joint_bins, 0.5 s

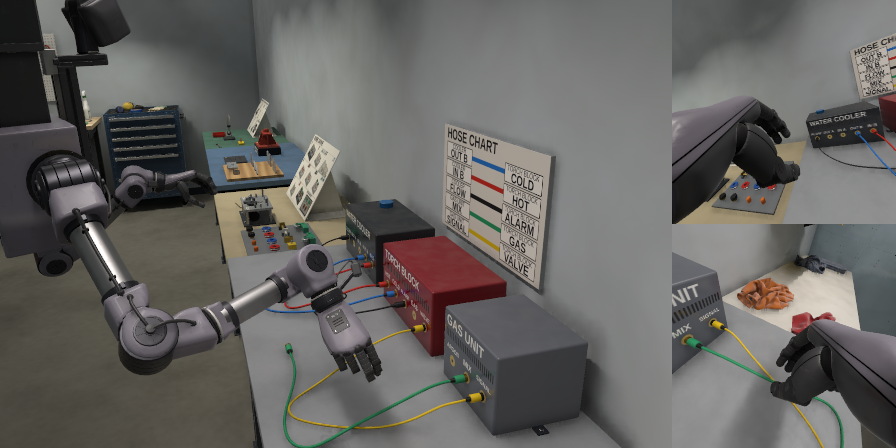R joints 2 49 100 11 -95 116, 441 -628 126, 34 -4 -94, -27 -96 -6, 23, tips 15 28 125, 22 66 125, 5 66 125, -11 40 66, -27 38 59. L joints -5 22 140 18 -55 30, 492 260 259, 58 -35 -73, -81 -12 -58, 41, tips 15 -19 124, 23 -75 125, 5 -74 125, -13 -75 122, -34 -75 109. Torso joints 504. Base. Camera -118 -1357 726, 53 78 -32, 82 -57 -3

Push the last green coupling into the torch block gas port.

98 136 165 130 151 101 60 128 128 128 128 128 128 128 128 128 128 128 128 128 128 128 128 128 128 128 128 128 109 128 128 128 128 128 128 128 128 128 128 128 128 128 128 128 128 128 128 128
